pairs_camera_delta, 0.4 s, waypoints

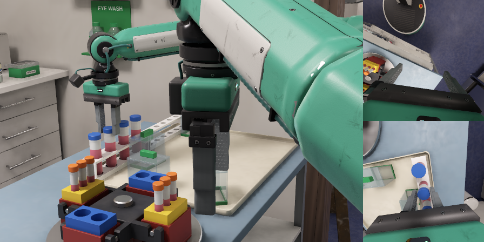R -186 20 1284, 3 96 29, -88 -11 47, 34. L 36 65 561, 2 96 28, -20 28 -94, 110. Base. Camera 1354, -2 -96 -28

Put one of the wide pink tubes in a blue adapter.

R: position x=+0 y=+0 z=+0 rotation rx=+0.0 ry=+0.0 rz=-0.1 grip=-13 | L: position x=+0 y=+0 z=+0 | base forward=+0 left=+0 turn_left=+0.0
